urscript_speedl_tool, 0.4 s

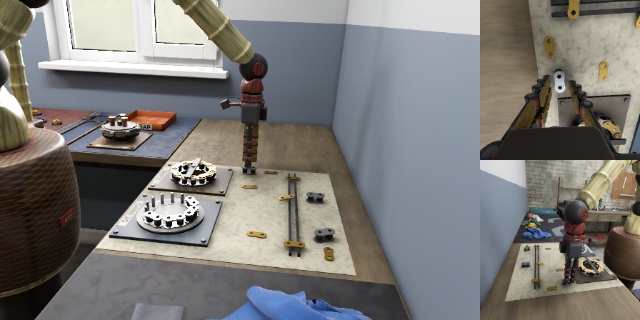R 43 408 1050, 0 100 -1, -13 -1 -99, 35. Base. Camera 1261, 1 37 93, 100 -4 0

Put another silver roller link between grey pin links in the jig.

speedl(in_tool([0.002, -0.002, 0.005, 0.00, 0.00, -0.02]), a=5)
rq_move(188)
set_base([0.000, 0.000, 0.000])
